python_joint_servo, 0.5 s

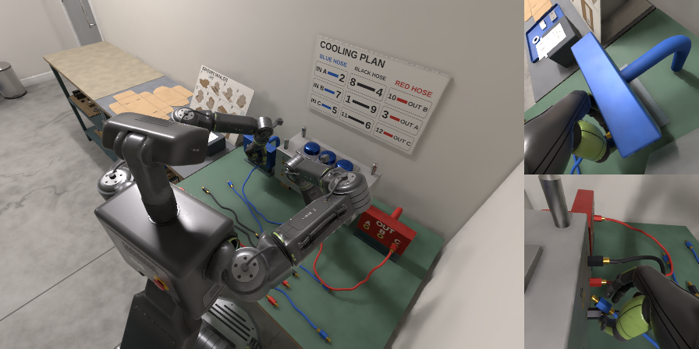R joints 104 22 -124 90 -95 95 17, 526 -222 92, 45 -13 -89, -52 -84 -14, 27, tips 15 26 124, 24 68 125, 6 68 125, -10 40 66, -21 39 60. L joints 96 14 -110 62 -92 85 -51, 603 118 89, 0 -35 -94, -17 -93 34, 9, tips 14 -35 124, 24 -61 125, 6 -58 125, -10 -43 56, -22 -42 51. Torso joints 447. Base. Camera -177 -389 922, 60 39 -70, 56 -83 2
right.servo_j([1.809, 0.375, -2.156, 1.570, -1.664, 1.659, 0.305])
right.gripper.move(0.027)
right.move_thumb(0.015, 0.026, 0.124)
right.move_index(0.024, 0.068, 0.125)
right.move_middle(0.006, 0.068, 0.125)
right.move_ring(-0.010, 0.040, 0.066)
right.move_little(-0.021, 0.039, 0.060)
left.servo_j([1.673, 0.252, -1.912, 1.082, -1.605, 1.477, -0.889])
left.gripper.move(0.009)
left.move_thumb(0.014, -0.035, 0.124)
left.move_index(0.024, -0.061, 0.125)
left.move_middle(0.006, -0.058, 0.125)
left.move_ring(-0.010, -0.043, 0.056)
left.move_little(-0.022, -0.042, 0.051)
torso.move(0.447)
base.move(0.000, 0.000, 0.000)

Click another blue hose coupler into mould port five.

right.servo_j([1.807, 0.382, -2.155, 1.571, -1.667, 1.651, 0.301])
right.gripper.move(0.018)
right.move_thumb(0.015, 0.030, 0.124)
right.move_index(0.024, 0.063, 0.125)
right.move_middle(0.006, 0.063, 0.125)
right.move_ring(-0.010, 0.040, 0.065)
right.move_little(-0.021, 0.039, 0.059)
left.servo_j([1.674, 0.252, -1.912, 1.082, -1.605, 1.477, -0.889])
left.gripper.move(0.000)
left.move_thumb(0.019, -0.062, 0.112)
left.move_index(0.022, -0.048, 0.120)
left.move_middle(0.005, -0.044, 0.118)
left.move_ring(-0.010, -0.042, 0.056)
